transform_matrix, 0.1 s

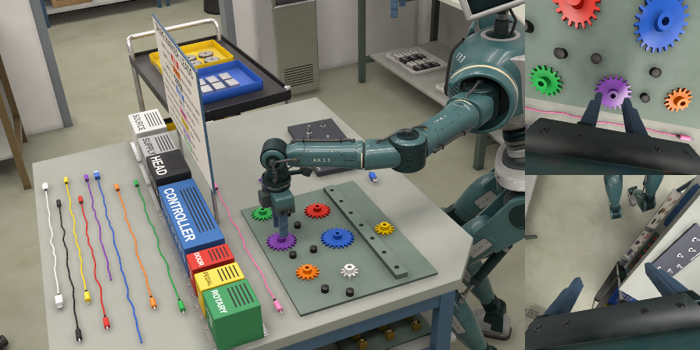R 355 -218 351, 0 0 -100, 0 100 0, 110. L 458 611 54, 0 0 -100, -65 76 -1, 36. Base. Camera -63 1774 986, 37 -77 -52, -92 -38 -8
right matrix: -1.000 0.000 0.000 0.355 0.000 1.000 0.000 -0.218 0.000 0.000 -1.000 0.351; gripper: 0.110
left matrix: -0.758 -0.652 0.004 0.458 -0.652 0.758 -0.004 0.611 -0.001 -0.006 -1.000 0.054; gripper: 0.036
base: 0.000 0.000 0.000

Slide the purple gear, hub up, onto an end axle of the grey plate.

left matrix: -0.758 -0.652 0.003 0.458 -0.652 0.758 -0.004 0.611 0.001 -0.005 -1.000 0.048
